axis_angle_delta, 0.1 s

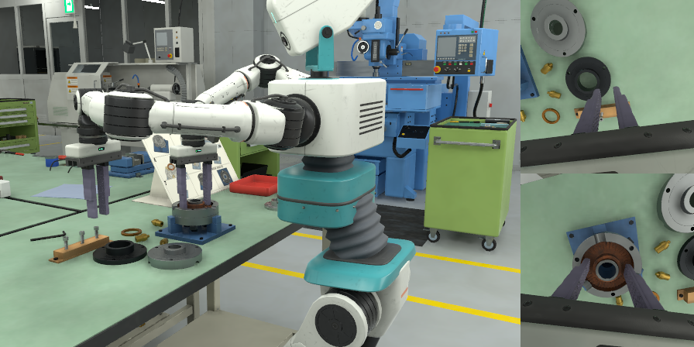R 422 50 889, 0 0 -100, 35 94 0, 68. L 480 351 928, 0 0 -100, -1 100 0, 25. Base. Camera -457 1191 1256, 49 -85 -20, -86 -50 0

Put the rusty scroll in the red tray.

right gripper: 2.8
left position: 0.0 0.0 0.0
base: 0.0 0.0 0.0
